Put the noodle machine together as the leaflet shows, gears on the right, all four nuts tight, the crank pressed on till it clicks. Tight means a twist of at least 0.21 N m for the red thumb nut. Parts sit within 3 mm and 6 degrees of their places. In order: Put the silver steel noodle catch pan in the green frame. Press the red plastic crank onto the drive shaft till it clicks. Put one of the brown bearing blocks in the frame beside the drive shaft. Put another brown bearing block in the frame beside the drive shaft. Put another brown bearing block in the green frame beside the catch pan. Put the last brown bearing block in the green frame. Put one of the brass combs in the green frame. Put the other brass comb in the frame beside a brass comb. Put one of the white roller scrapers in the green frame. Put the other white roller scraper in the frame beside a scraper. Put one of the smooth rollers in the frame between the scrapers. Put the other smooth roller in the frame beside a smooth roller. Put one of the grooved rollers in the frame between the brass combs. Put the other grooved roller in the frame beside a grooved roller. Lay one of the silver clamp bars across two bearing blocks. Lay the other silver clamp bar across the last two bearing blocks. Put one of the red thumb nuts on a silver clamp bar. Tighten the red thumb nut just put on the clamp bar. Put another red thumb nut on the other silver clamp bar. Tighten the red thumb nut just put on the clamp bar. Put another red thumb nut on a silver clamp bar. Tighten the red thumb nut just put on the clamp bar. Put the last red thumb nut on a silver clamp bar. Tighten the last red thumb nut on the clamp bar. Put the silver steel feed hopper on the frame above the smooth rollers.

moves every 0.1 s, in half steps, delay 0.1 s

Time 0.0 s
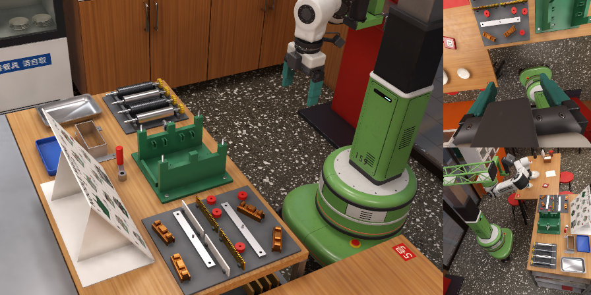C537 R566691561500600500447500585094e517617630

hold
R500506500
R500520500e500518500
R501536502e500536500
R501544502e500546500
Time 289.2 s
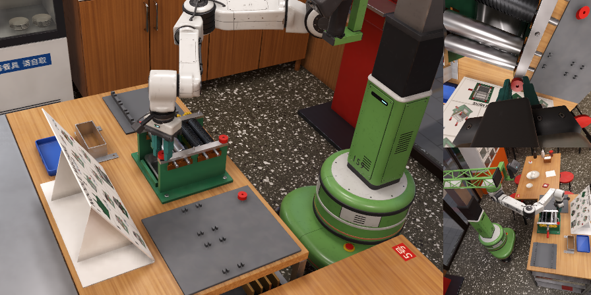C537 R478748561500600500585500448027e498678644

R500500500500546500504e500498500
R500500500500592500500
R500500500500612500500
R500500500500612500500e500504500
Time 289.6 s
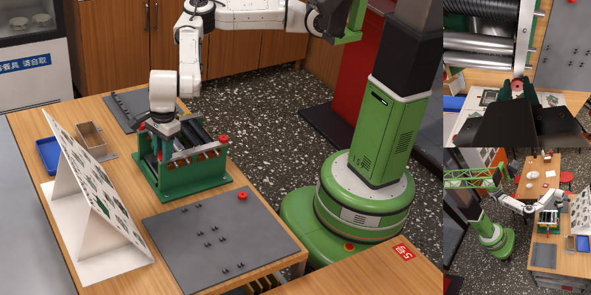C537 R478748561500600500564500423026e498678644

R500500500500612500500
R500500500500614500500
R500500500500614500500e501512497
R500500500500614500500
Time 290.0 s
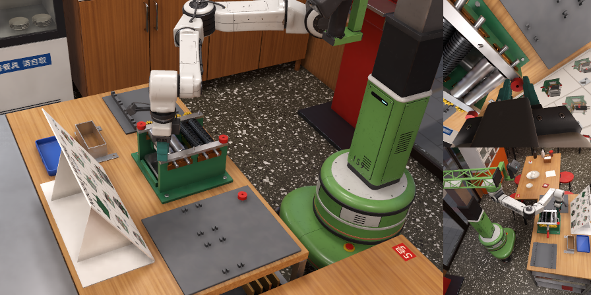C537 R478748561500600500488500401027e498680644

R500500500500614500500e501506502
R500500500500614500500
R500500500500614500500
R502500499499614498500e501510497
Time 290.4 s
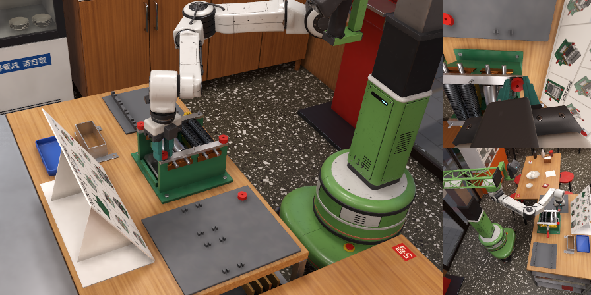C537 R478748561500600500419500442027e498682644

R500500500499614498500
R500500500500614500500
R500500500500614500500e502514499
R500500500500614500500
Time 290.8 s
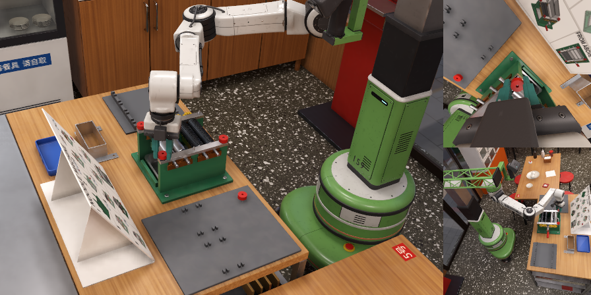C537 R478748561500600500402500520027e499685644

R500500500500614500500e502510499
R500500500499614498500
R500500500498612501500e502514499
R500500500498612501500
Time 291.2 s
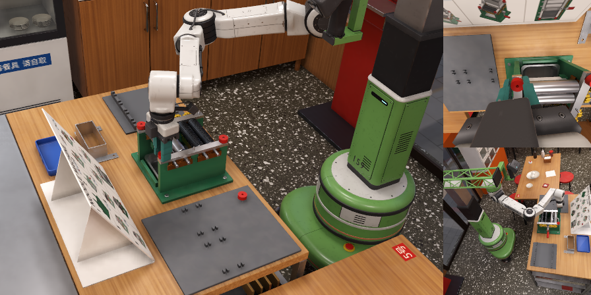C537 R478748561500600500449500586027e499688644

R500500500498614501500e503516501
R500500500499614498500
R500500500499614498500e504518500
R500500500498614501500
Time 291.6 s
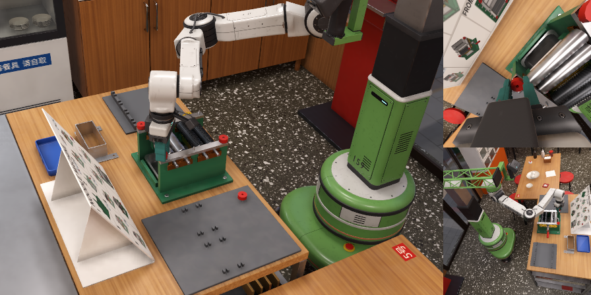C537 R478748561500600500528500596027e500691644

R500500500498614501500e504520500
R500500500500606500500
R500500500500568500500
hold
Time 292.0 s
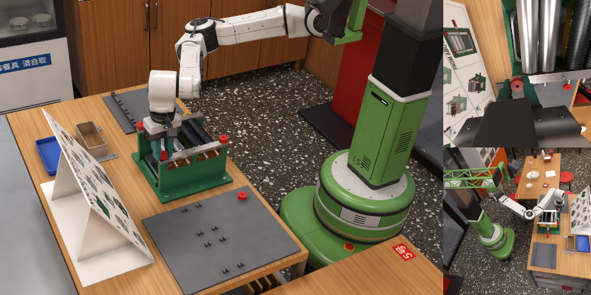C537 R478748561500600500589500546027e501695644

R499500498500504500500
hold
hold
R500500500
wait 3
R500500500500500500514
R500500500500500500509
hold
hold
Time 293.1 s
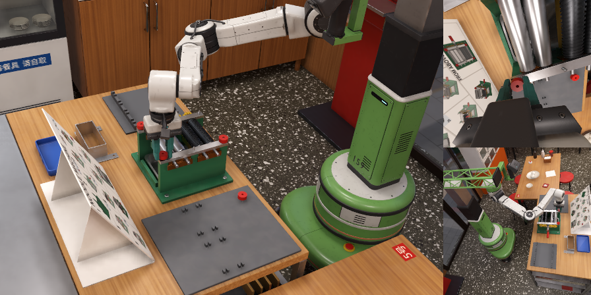C537 R478748561500600500594500535027e501696643

hold
hold
hold
hold
R500498500500482500500
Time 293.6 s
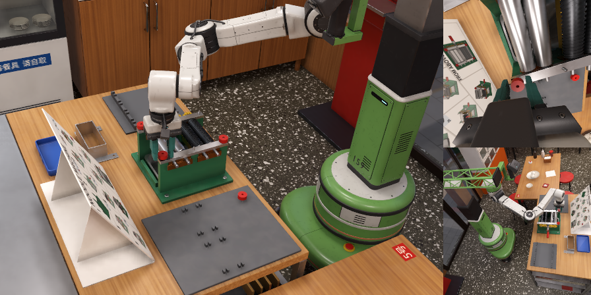C537 R478749561500600500594500535036e501696643

R500498500500438500500
R499500498498400501500e495480503
R501500497498384501500
R500498500500380500500e494476501
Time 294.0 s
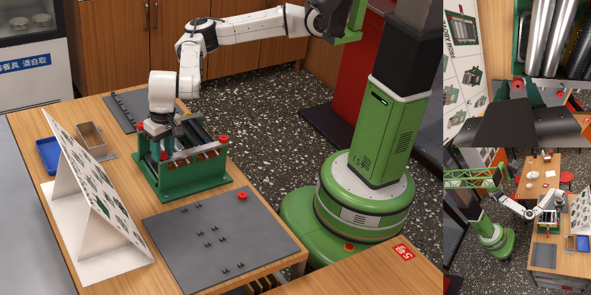C537 R477749561500600500565500576036e501695644

R500498500500380500500
R500498500500380500500e496478500
R502500499500380500500
R502498499501380502500e496478502
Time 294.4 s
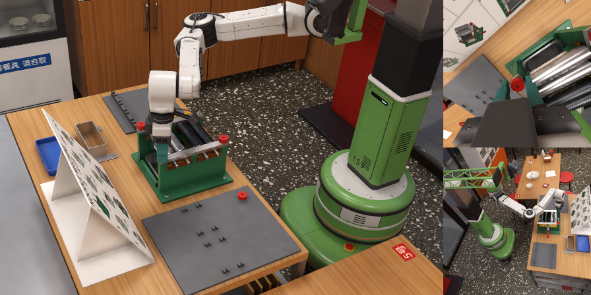C537 R478749561500600500494500600036e500690644

R503500501500382500500
R500498500500382500500e497484499
R500500500500380500500
R502500499500380500500e497482499
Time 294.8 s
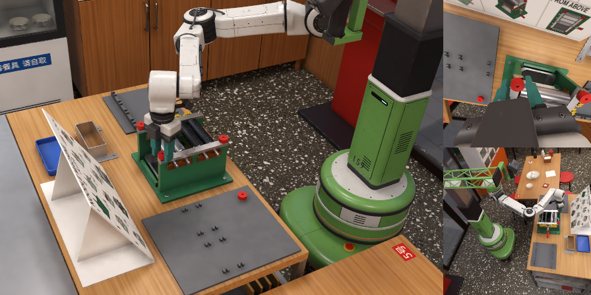C537 R478748560500600500414500551036e499687644

R503500501500380500500
R501498502501380502500
R501500502500382500500e498486501
R500500500500382500500
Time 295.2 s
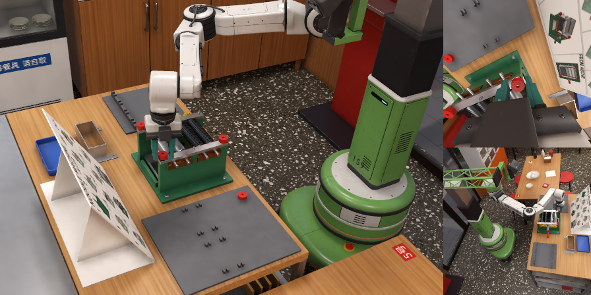C537 R478749561500600500406500467036e499684644

R500498500500380500500e499484503
R501498502500380500500
R501498502500380500500
R500500500500382500500e499490498
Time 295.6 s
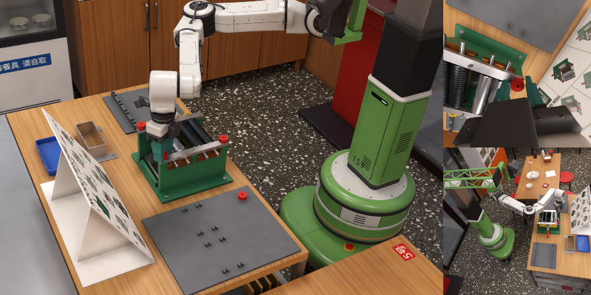C537 R478749561500600500464500407036e498681644

R500500500498382501500
R498498501498380501500e499490503
R499498503500380500500
R500498500501380502500e499488498
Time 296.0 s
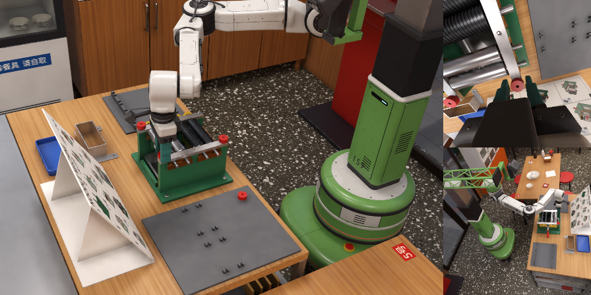C537 R478749561500600500548500412036e498679644

R500500500500380500500
R500500500500398500500e499490498
R500498500500444500500
R500498500500482500500
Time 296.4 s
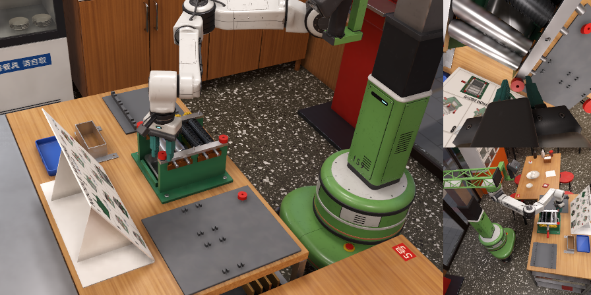C537 R478749561500600500595500470036e498678644

hold
hold
R500500500500500500483
hold
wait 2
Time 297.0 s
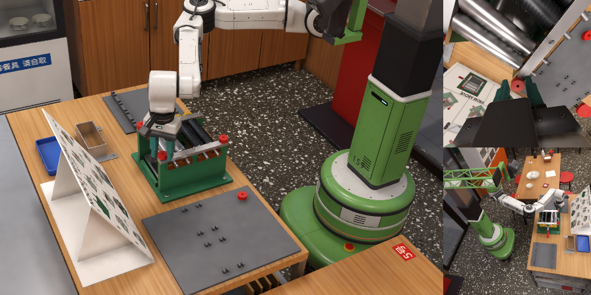C537 R478749561500600500596500473036e498677644

hold
hold
R500498500500504500500
R500498500500540500500
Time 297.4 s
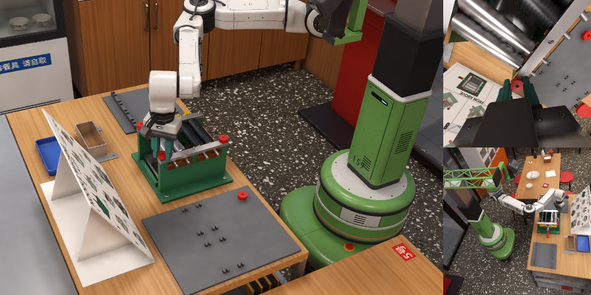C537 R478749561500600500596500473027e498677644

R500498500500586500500
R500498500500612500500e501508502
R500498500500618500500
R500498500500620500500e500502500
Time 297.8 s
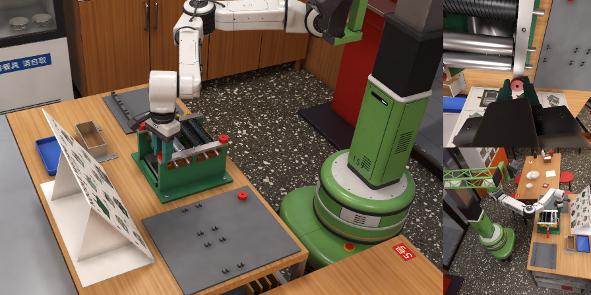C537 R478749561500600500563500422027e498679644

R502498499500620500500
R502498499500620500500
R502498499500620500500e501506502
R502498499500620500500
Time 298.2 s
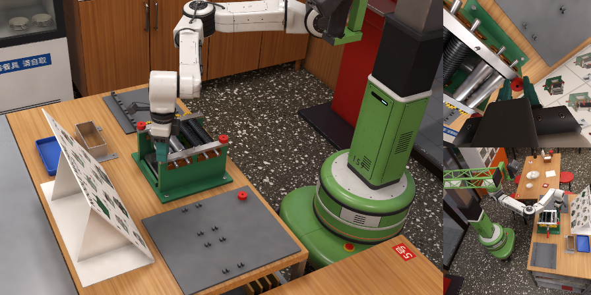C537 R478749561500600500481500402027e498681644

R502498499500618500500
R502498499500618500500e501510497
R502498499500620500500
R502498499500620500500e501508497
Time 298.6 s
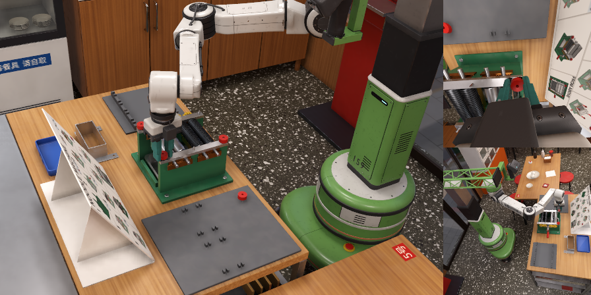C537 R478749561500600500413500451027e498683644

R501498497500620500500
R501498497498620501500e502514499
R501498497498620501500
R499498498498620501500e502514499
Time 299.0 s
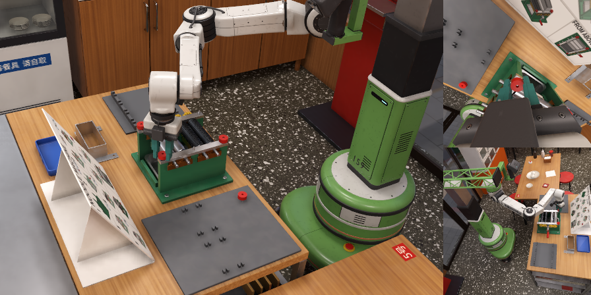C537 R478749561500600500406499535027e499685644

R499498498497620499500
R499498498497620499500e502514499
R499498498498618501500
R499498498498618501500e503514501
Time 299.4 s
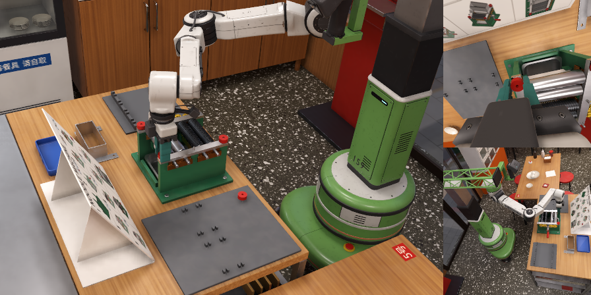C537 R478749561500600500466500594027e499688644

R499498498498620501500
R499498498498620501500e504518500
R500498500498620501500
R500498500498620501500e504520500
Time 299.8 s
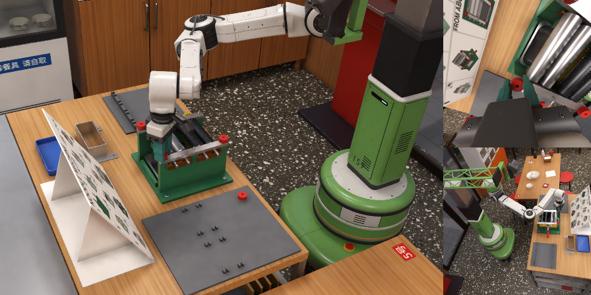C537 R478749561500600500550500587027e500692644

R500498500498616501500
R500498500498580501500
R500498500500536500500
hold
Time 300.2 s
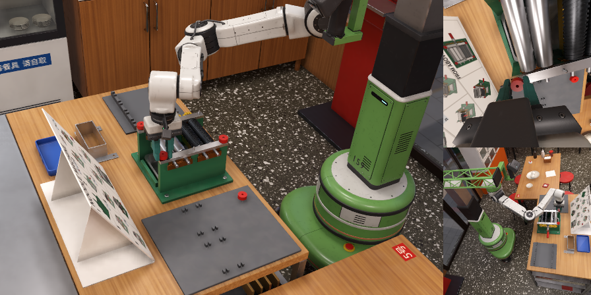C537 R478749561500600500593500536027e501697643

hold
R500498500500500500514
R500498500500500500509
hold
R500500500
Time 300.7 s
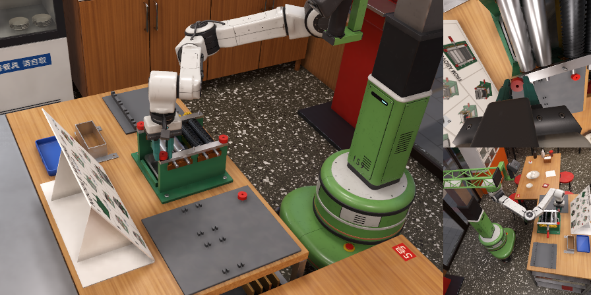C537 R478749561500600500594500534030e501697643

R500500500500496500500
R500500500500460500500e497488504
R500500500500414500500
R500498500500388500500e494474505
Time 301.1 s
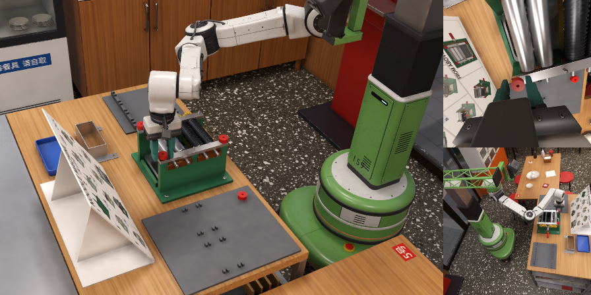C537 R478749561500600500590500545036e501696643

R502500499500382500500
R500498500500380500500e495478503
R500500500500380500500
R500498500500380500500e496480502
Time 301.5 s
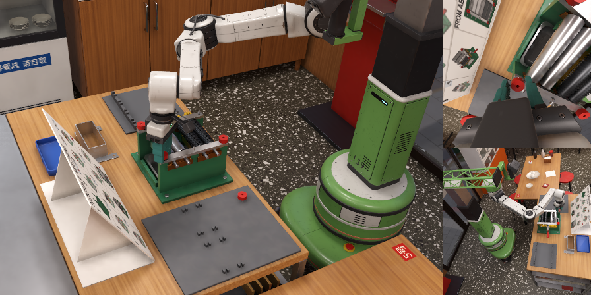C537 R478749561500600500527500596036e500691644

R502498499500380500500
R502498499500380500500e496478502
R502500499500380500500
R500498500500382500500
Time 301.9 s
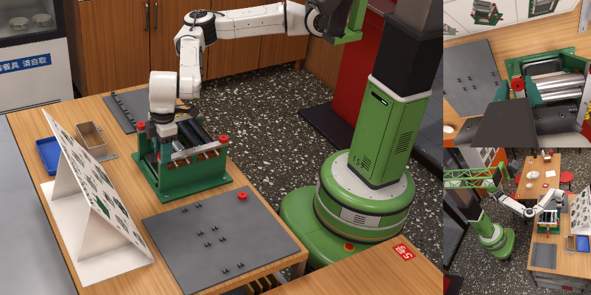C537 R478749561500600500453500588036e499688644

R502500499500382500500e497482499
R503500501500380500500
R501498502501380502500
R501500502500380500500e499490503
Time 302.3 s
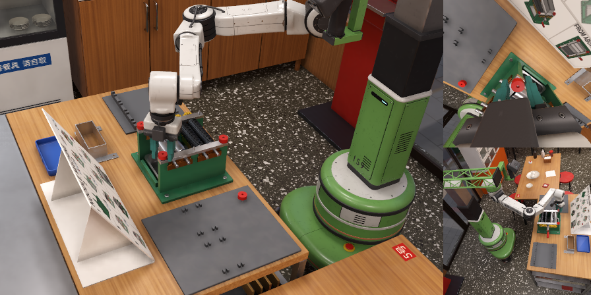C537 R478749560500600500401500510036e499684644

R500498500500380500500
R500498500500380500500e499484503
R501500502500380500500
R501500502500380500500e499486503
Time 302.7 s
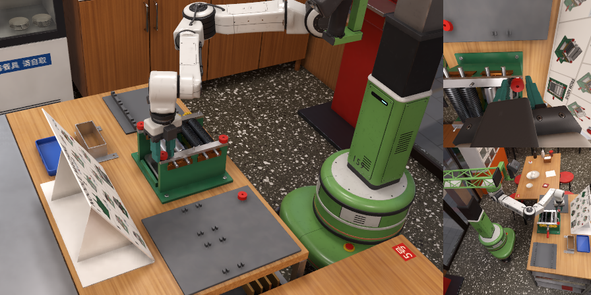C537 R478749561500600500421500439036e498682644

R500500500500382500500
R498498501499382503500
R498498501498380501500e499490503
R501498502500380500500
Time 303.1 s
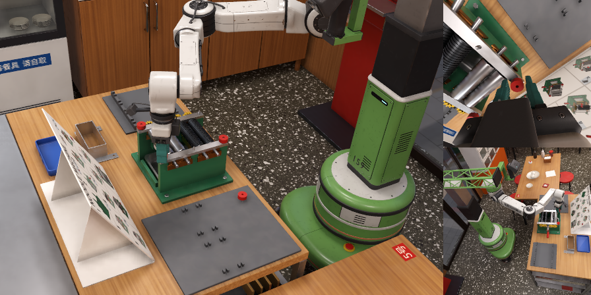C537 R478749561500600500506500400036e498680644

R500498500500380500500e499488498
R500500500500380500500
R498498501501384502500e499490498
R500500500500420500500
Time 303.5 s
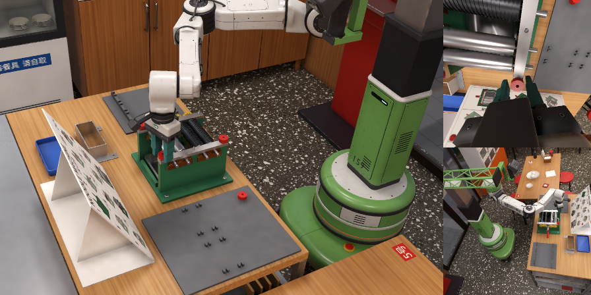C537 R478749561500600500581500441036e498678644

R500498500500466500500
hold
hold
R500500500500500500500
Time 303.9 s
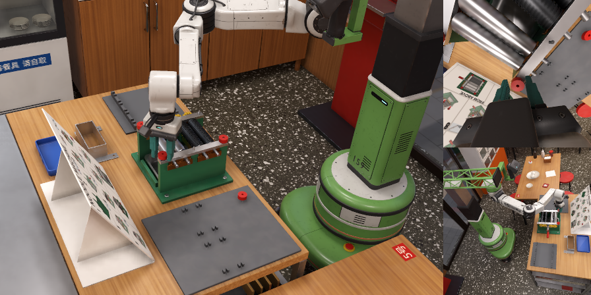C537 R478749561500600500596500473036e498677644

hold
hold
R502500499500500500483
hold
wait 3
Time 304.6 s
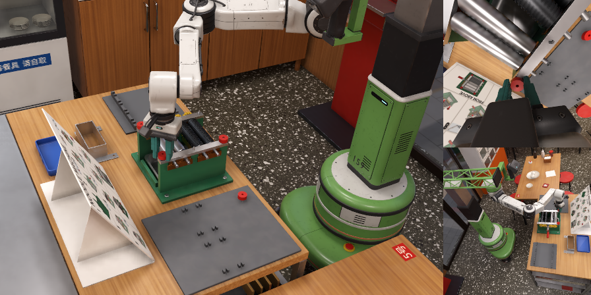C537 R478749561500600500596500473028e498677643

hold
R501498502500518500500
R501498502500562500500
R501498502500602500500e500502500
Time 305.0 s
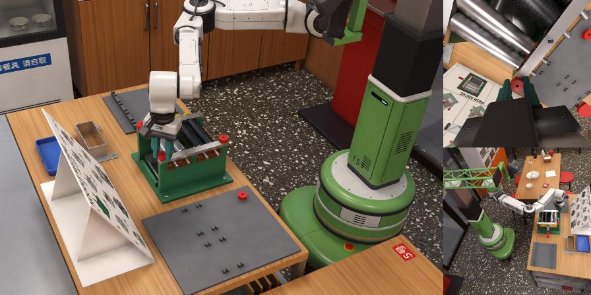C537 R478749561500600500595500469027e498678644

R501498502500618500500
R503498501500620500500e501508502
R503498501500620500500e501510502
R503498501500620500500e500504500
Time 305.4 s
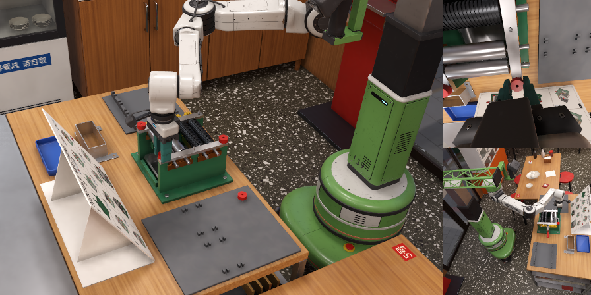C537 R478749561500600500545500411027e498679644

R503498501500622500500
R502498499500622500500e502510504
R502498499499620498500
R502498499499620498500e501508502
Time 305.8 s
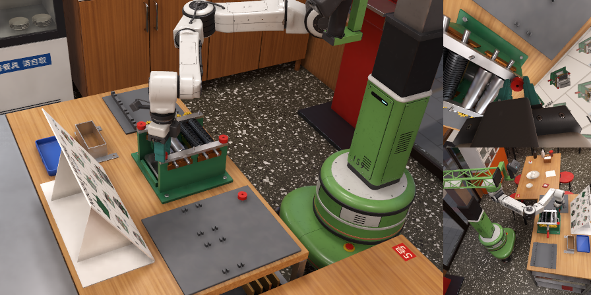C537 R478749561500600500461500408027e498681644

R502498499500620500500
R502498499500620500500
R501498497500620500500e502510499
R501498497498620501500
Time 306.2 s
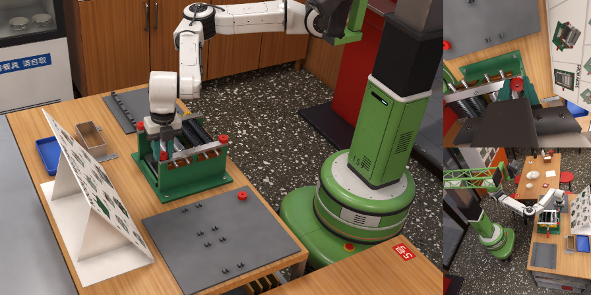C537 R478749561500600500404500471027e499684644

R501498497498620501500e502514499
R501498497498620501500
R499498498498618501500e502512499
R499498498498618501500
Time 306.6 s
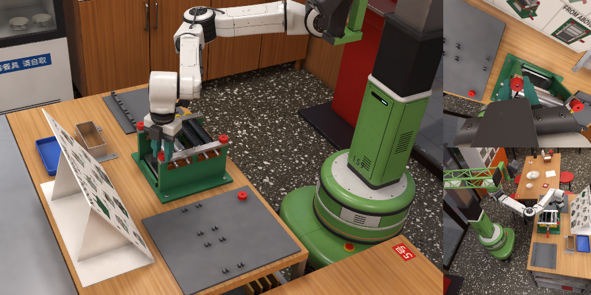C537 R478749561500600500416500554027e499686644

R499498498498620501500e502514499
R499498498500620500500
R499498498498620501500e503518496
R499498498498620501500
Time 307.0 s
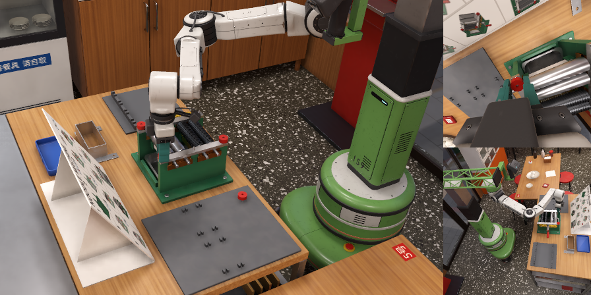C537 R478749561500600500476500597027e500690644

R497498499498620501500e504518500
R497498499498620501500
R498500501498620501500e504520500
R498498501498602501500
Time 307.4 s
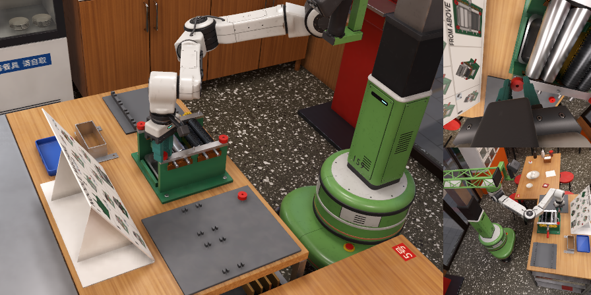C537 R478749561500600500567500574027e501694643

R498498501498558501500
hold
hold
R498498501500500500515
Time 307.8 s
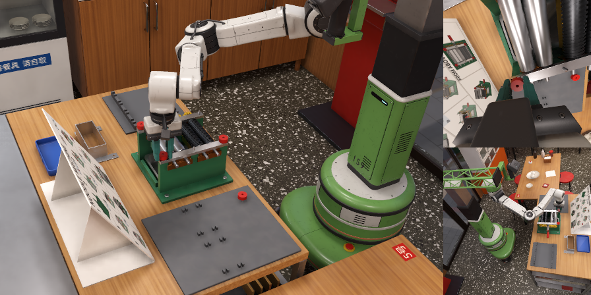C537 R478749561500600500594500535027e501697643

R498498501500500500509
hold
hold
hold
hold
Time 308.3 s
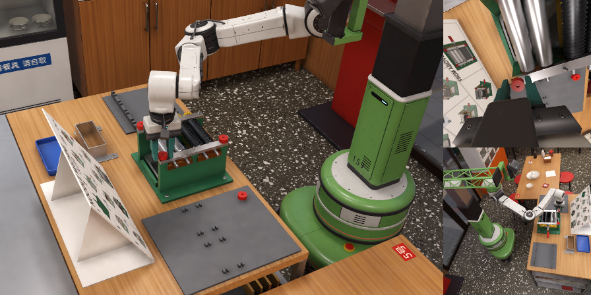C537 R477749561500600500594500535036e501696644

R502500499500496500500
R502500499500462500500
R502500499500420500500e495480503
R500500500500394500500
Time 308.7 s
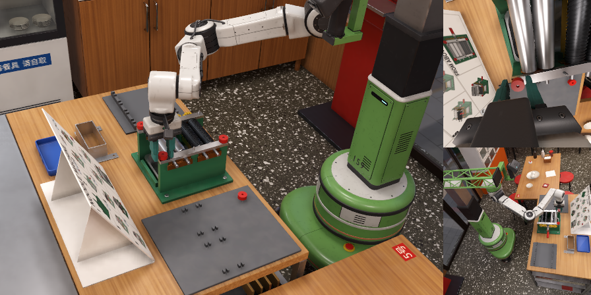C537 R478749561500600500586500552036e501696644

R500498500501388502500e495476503
R500498500500388500500
R500498500500388500500e496480502
R502500499500388500500
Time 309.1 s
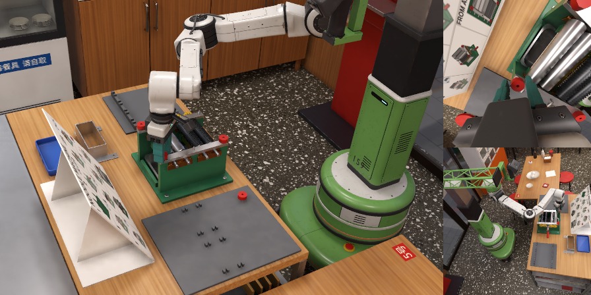C537 R477749561500600500532500595036e500691644

R502500499500386500500e496480502
R500500500500386500500
R500498500500388500500
R503498501500388500500e496482497
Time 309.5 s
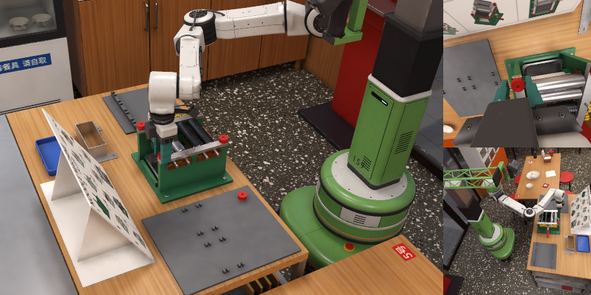C537 R478749560500600500443500582036e499688644

R502500499500388500500
R500498500500388500500
R501500502500388500500e497484499
R501498502500386500500
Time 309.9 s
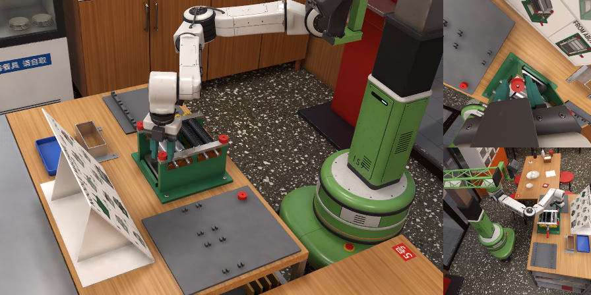C537 R478749560500600500401500515036e499685644

R500498500500386500500
R502500499500388500500e499486503
R501500502498390501500
R501498502498424501500
